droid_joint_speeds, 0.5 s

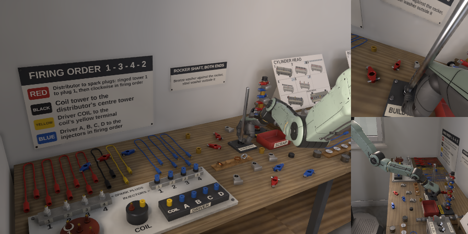R joints 22 37 49 26 -55 -19, 777 -166 824, 2 26 -97, 99 -11 -1, 12, tips 22 35 129, 24 77 130, 8 54 76, -14 52 68. Torso joints 688. Base. Camera -269 559 1501, 86 -31 -41, -33 -94 2

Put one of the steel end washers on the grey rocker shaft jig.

[0.00, 0.01, -0.03, 0.01, 0.02, -0.01, 0.82, 0.000, -0.014, 0.000, -0.002, 0.016, -0.002, 0.000, -0.002, 0.006, 0.000, -0.002, 0.004, 0.000, 0.000, 0.000, 0.000]
